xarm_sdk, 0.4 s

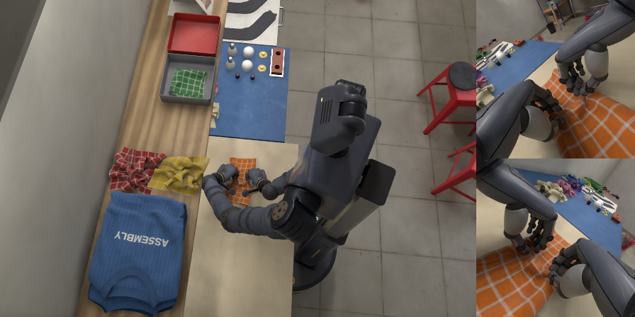R 310 -51 15, 22 4 -97, 64 -76 12, 0, tips 17 46 120, 21 59 124, 4 61 124, -13 63 122, -28 63 109. L 378 -30 16, -19 -11 -98, 6 99 -12, 5, tips 16 -40 122, 21 -59 124, 4 -60 124, -13 -60 122, -27 -60 109. Base. Camera 97 559 1784, 16 -36 -92, -90 -44 1
right.set_servo_cartesian([310.2, -50.6, 15.4, 173.2, -11.2, 41.4])
right.set_gripper_position(0)
right.move_thumb(16.7, 45.5, 119.8)
right.move_index(20.8, 58.7, 123.8)
right.move_middle(4.1, 61.3, 123.7)
right.move_ring(-12.6, 63.2, 121.8)
right.move_little(-27.9, 63.1, 109.2)
left.set_servo_cartesian([378.1, -30.3, 16.0, -172.9, -10.7, 175.3])
left.set_gripper_position(46)
left.move_thumb(16.2, -39.6, 121.6)
left.move_index(21.0, -59.2, 123.5)
left.move_middle(4.2, -60.4, 124.1)
left.move_ring(-12.8, -60.4, 121.7)
left.move_little(-27.4, -60.4, 109.4)
base.move(0.0, 0.0, 0.0)

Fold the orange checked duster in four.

right.set_servo_cartesian([309.0, -51.2, 13.3, 171.9, -11.1, 41.2])
right.set_gripper_position(4)
right.move_thumb(16.7, 52.7, 117.3)
right.move_index(20.9, 52.3, 121.8)
right.move_middle(4.1, 57.1, 122.7)
right.move_ring(-12.6, 57.7, 122.0)
right.move_little(-27.9, 60.5, 109.2)
left.set_servo_cartesian([379.4, -27.5, 13.8, -171.7, -10.9, 175.2])
left.set_gripper_position(0)
left.move_thumb(17.2, -50.7, 117.6)
left.move_index(20.0, -51.5, 121.6)
left.move_middle(4.2, -55.3, 123.0)
left.move_ring(-12.2, -58.1, 120.7)
left.move_little(-27.4, -58.9, 109.4)
base.move(0.2, 0.0, 0.0)
